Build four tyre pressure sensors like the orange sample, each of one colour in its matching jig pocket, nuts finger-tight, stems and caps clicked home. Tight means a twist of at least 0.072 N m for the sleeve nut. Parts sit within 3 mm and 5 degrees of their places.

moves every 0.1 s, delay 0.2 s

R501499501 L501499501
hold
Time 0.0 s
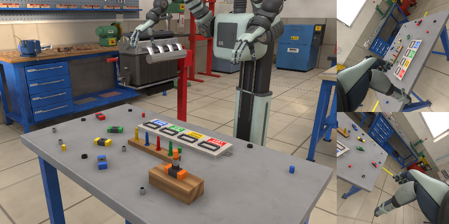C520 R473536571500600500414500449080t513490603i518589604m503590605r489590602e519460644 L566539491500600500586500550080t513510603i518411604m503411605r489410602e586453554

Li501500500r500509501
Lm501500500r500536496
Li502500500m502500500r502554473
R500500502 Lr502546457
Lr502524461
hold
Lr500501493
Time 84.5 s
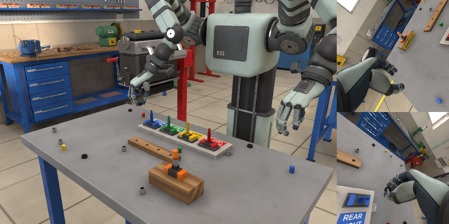C520 R480577490500600501402500480011t513528604i520551606m505551605r492535548e490473519 L573565401500600501584499554033t513484604i520438605m505437605r491466555e582464447

R504510500i499496499
R500504501
R499500502
hold
Rt500505499i499496499m500498499
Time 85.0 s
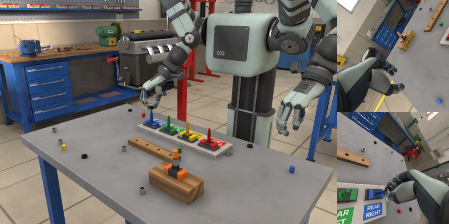C520 R486580488500600501401500487010t513528604i520551605m505551605r492536547e496475513 L572565401500600501584499554033t513484604i520438605m505437605r491466555e582465447

Rr500499501
R499500501t500504499i499497499
R498500502i500497499r500499502
Rt501504499i500498499m500499499
Rr500500502
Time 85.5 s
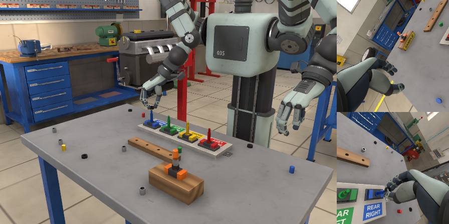C520 R486580488500600501401500487011t512527605i520551605m505551605r492536548e495475513 L573565401500600501584499554033t513484604i520438605m505437605r491466555e582465447

hold
Rt501505498i499497499m500498499
R501500501499500499500t501506498
R501501502497500498500r500500499
R501502503497500498500
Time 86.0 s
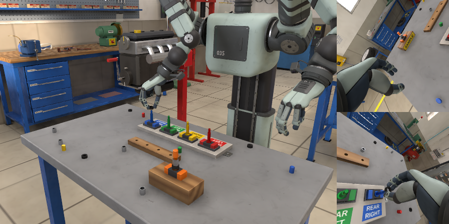C520 R486580488500600501401500487011t513527605i520551605m505552605r492535550e495475513 L572565401500600501584499554033t513484604i520438605m505437605r491466555e582465447

R500503503498500499500
R500503502
R500504501
R501505501
R501507501
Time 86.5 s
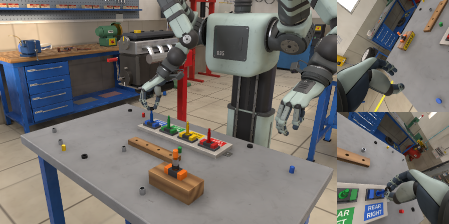C520 R486582488502600497401502487011t513528604i520551605m505551604r492535549e493476513 L572565401500600501584499554033t513484604i520438605m505437605r491466555e582465447

R500508501
R500508502
R500509502
R500512501
R500514501
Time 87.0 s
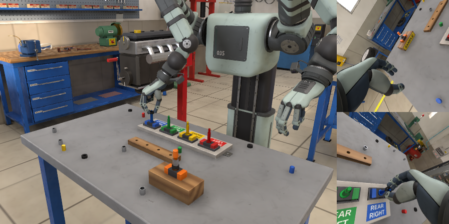C520 R486586488502600498401502487011t513528604i520551605m505551604r492535549e493479511 L572565401500600501584499554033t513484604i520438605m505437605r491466555e582465447

R500513501
R500510501
R500507501
R500504502
hold
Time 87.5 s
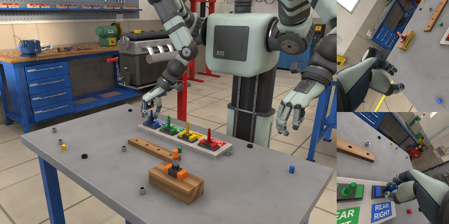C520 R486592488502600498401502487011t513528604i520551605m505551604r492535549e493484507 L572565401500600501584499554033t513484604i520438605m505437605r491466555e582465447

R500500501
hold
hold
Rt500503500i500498500m500499500
R500499501t500501500i500501500m500500501
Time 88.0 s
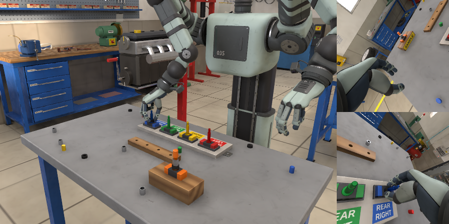C520 R486593488502600498401502487011t513528604i520551605m505551604r492535549e493485507 L572565401500600501584499554033t513484604i520438605m505437605r491466555e582465447

Rt500499500m500501500
R500499502
Rt500499500i500501500m500501500
Rt500499500i500502500m500502500
Rt500495500i500506500m500506500
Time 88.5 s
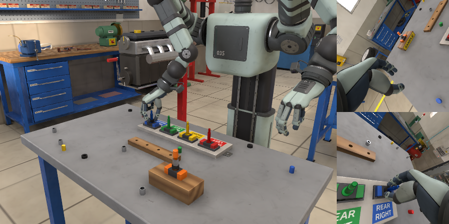C520 R486593488502600498401502487013t513526604i520552605m505552605r492535549e493485507 L572565401500600501584499554033t513484604i520438605m505437605r491466555e582465447

R500498501t500491500i500509500m500510500r500499503
R500491501m500508500r500499504
R499483500t500494500r500499504
R495475496500499500500r500499503
R489472489500497500500r500500502
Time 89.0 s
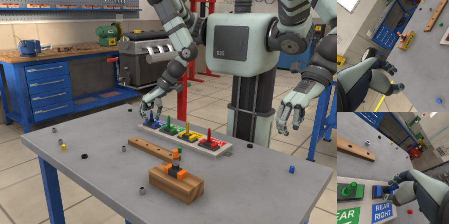C520 R486590488502600498401502487030t513518605i520561605m505562605r492534552e493481509 L572565401500600501584499554033t513484604i520438605m505437605r491466555e582465447

R478479478500491500500r500500502
R470492468500486500500
R464502463500484500500e476512511
R462507461500484500500
R462509461500484501500
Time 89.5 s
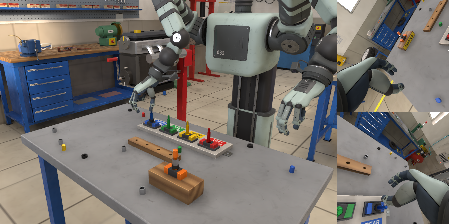C520 R476582477502600498404502473033t513516605i520562605m505562605r492534555e487478517 L573565401500600501584499554033t513484604i520438605m505437605r491466555e582465447

R463509461500484501500
R463509461500484501500
R463509461500484500500
R463509461499484500500
R463510461499484500500
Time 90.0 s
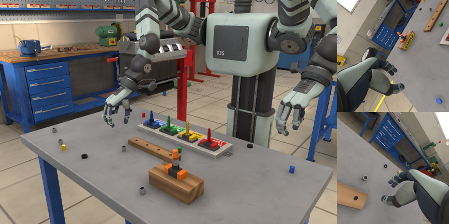C520 R456586456501600500415501447033t513516605i520562605m505562605r492534555e480488516 L572565401500600501584499554033t513484604i520438605m505437605r491466555e582464447

R465513463500484501500
R470515466500486501500
R481517477499491500500
R492518490499496500500
R499512498
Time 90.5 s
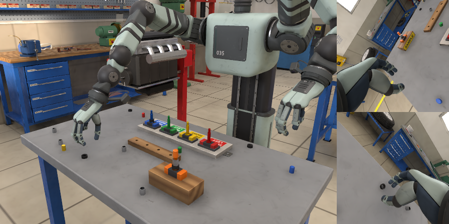C520 R438593437501600501432501427033t513516605i520562605m505562605r492534555e479506509 L572565401500600501584499554033t513484604i520438605m505437605r491466555e582464447

R501504501
hold
hold
R501505501t500502500i500498500m500499500
R502510501t500506500i500495500m500496500
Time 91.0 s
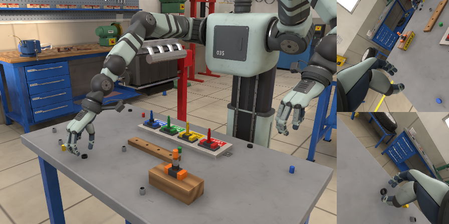C520 R437597435501600500433501426033t513516605i520562605m505562605r492534555e479509509 L572565401500600501584499554033t513484604i520438605m505437605r491466555e582464447

R502511501t500509500i500491500m500492500
R501508501t500510500i500494500m500490500
Rt500504500i500495500m500496500
R500501502t500504500i500496500m500496500
Rt500502499m500499500
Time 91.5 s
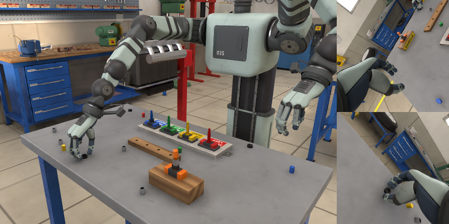C520 R437602435501600500433500426016t513525605i520555605m505554605r492534555e479513508 L572565401500600501584499554033t513484604i520438605m505437605r491466555e582464447

Rt500507498i499496499m500497499r500500498
Rt501508498i499496499m500496499
R501498502t501508498i499495499r500500497
R502491502
R505483504500501500500t500507498r500500498
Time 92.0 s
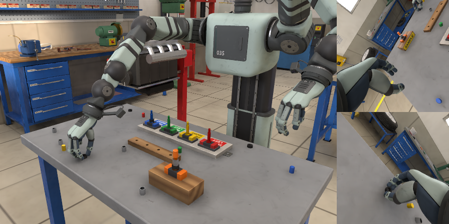C520 R437602435501600500433500426011t513528604i520552605m505552605r492534554e479513508 L572565401500600501584499554033t513484604i520438605m505437605r491466555e582464447

R515478510500505501500i499496498r500500498
R528477517500509501500r500500498
R539479523500512500500
R544482527500513500500m500496498r500500498
R545485528501514500500e509474504
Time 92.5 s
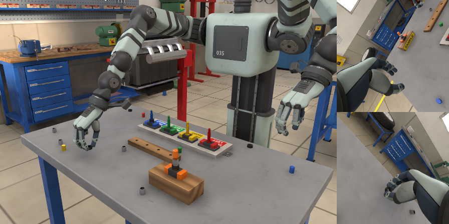C520 R443594439500600500428500430011t513528604i520551605m506552605r492534551e480502510 L572565401500600501584499554033t513484604i520438605m505437605r491466555e582464447

R546486528501514500500
R546487528500515500500r500501498
R546487528500515500500
R546486528501515500500
R547486529501514499500
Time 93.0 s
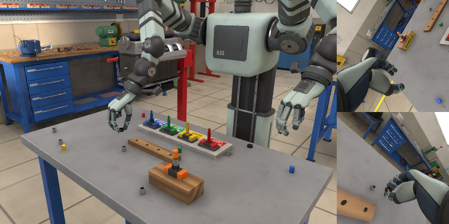C520 R466586452500600499413500450011t513528604i520551605m506552605r492534549e485487512 L572565401500600501584499554033t513484604i520438605m505437605r491466555e582464447

R546486529500514500500r499501499
R546486529500515500500
R545489527501516500500
R542494525501515499500e534490490
R528504517500509499500e527497491
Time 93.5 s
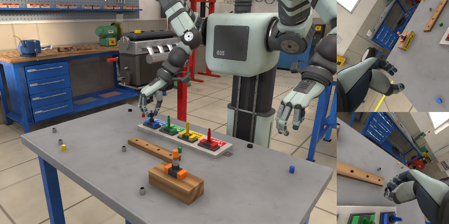C520 R490578466500600499404500473011t513528604i520551605m506552605r491536547e498478508 L572565401500600501584499554033t513484604i520438605m505437605r491466555e582464447

R514512509
R504511504
hold
hold
hold
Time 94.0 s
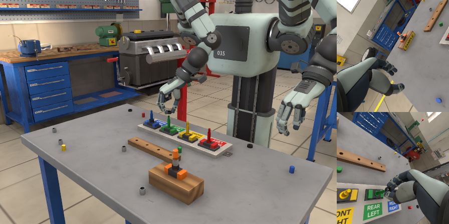C520 R502580473501600500401500487011t513528604i520551605m506552605r491536547e508478504 L572565401500600501584499554033t513484604i520438605m505437605r491466555e582465448

hold
hold
R500501501502500500500
R500503500
R500505500
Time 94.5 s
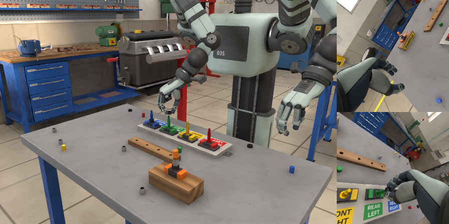C520 R502580473501600500401501486011t513528604i520551605m506552605r491536547e508478504 L573565401500600501584499554033t513484604i520438605m505437605r491466555e582465447

R500506501501500500500
R500507502
R500508502
R500508502
R500509501
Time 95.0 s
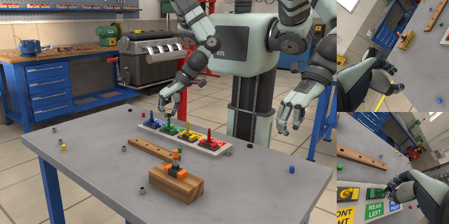C520 R502583473501600503401501487011t513528604i520551605m506552605r491536547e509480502 L572565401500600501584499554033t513484604i520438605m505437605r491466555e582465447

R500511501
R500513501
R500513501
R500512502
R500509502
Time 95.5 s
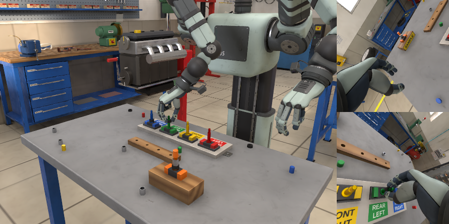C520 R502589473501600503401501487011t513528604i520551605m506552605r491536547e509484500 L572565401500600501584499554033t513484604i520438605m505437605r491466555e582465447

R500506501
Ri500497500m499496499
hold
hold
Rt500504499i500499499m500498499 L499502507499504500500
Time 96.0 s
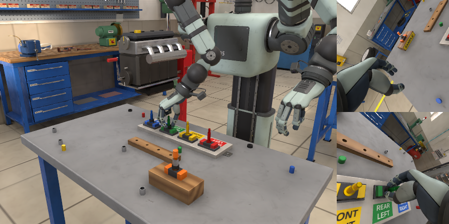C520 R502593473501600503401501487011t513528604i520551605m505552605r491536547e509487498 L572565401500600501584499554033t513484604i520438605m505437605r491466555e582465447

Rt500499500i500500499m501500500 L498505514499509500500
R500499502i500501500m501501500 L498509522500513501500
Rt500499500 L497512528500517500500e500507491
Rt500499500i499501500m500501500 L497513530500519500500e498509491
Rt500499500i499502500m500502500 L497513531500519500500
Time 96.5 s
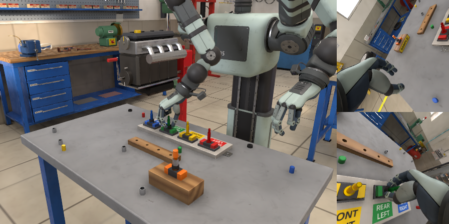C520 R502593473501600503401501486013t513526604i520552605m505552605r491536547e509487498 L572568405500600500590500545033t513484604i520438605m505437605r491466555e583465446

Rt500497500i499504500m500504500 L497513531500518500500
R500498501 L496513530500519500500
R500492501i500502500m500502500r500499502 L497513530500519500500
R500484502t500498500r500499504 L497514531500519500500
R497474503 L497514531500519500500
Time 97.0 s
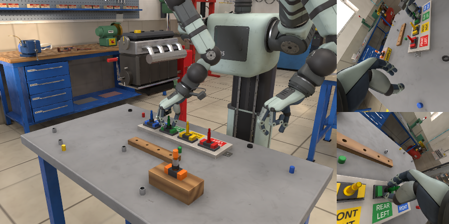C520 R502593473501600503401501487019t512524604i519555605m506556605r491536547e509487498 L570575421500600500599500512033t513484604i520438605m505437605r491466555e582469442

R493468505500499500500r501499505 L496513530500519500500
R483469509499494500500r501499505 L496513531500519500500
R473476514499488500500 L497513530500518500500
R462483519500484500500e462482535 L497513531500518500500
R456487522500482500500r500500501e455487543 L496513530500519500500
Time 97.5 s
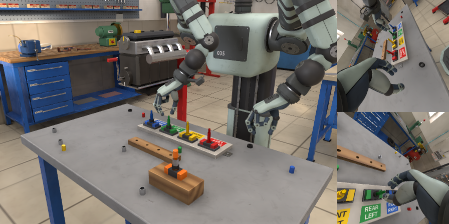C520 R499580475500600502401501483021t512522604i519556605m506557605r492534553e506477506 L568582436499600500598500478033t513484604i520438605m505437605r491466555e578474439

R454490525500481500500e452491552 L496516527500518500500
R456490527500481500500e452495562 L497518523500516500500
R459490529500481500500e453500572 L499518515500509500500
R460489531500480500500 L501517508
R462490534500480500500 L501511504
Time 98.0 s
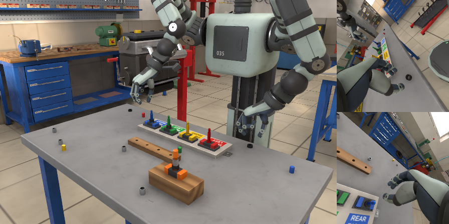C520 R475573487500600502413501451021t512522604i519556605m506557605r492534555e479470538 L566591450499600500585501447033t513484604i520438605m505437605r491466555e570484438

R462490535499481499500 L501504502500500500500
R464490537500481499500
R466490538500481500500
R469490539500481500500e503554578
R472491536500482500500e505563563 L501499499
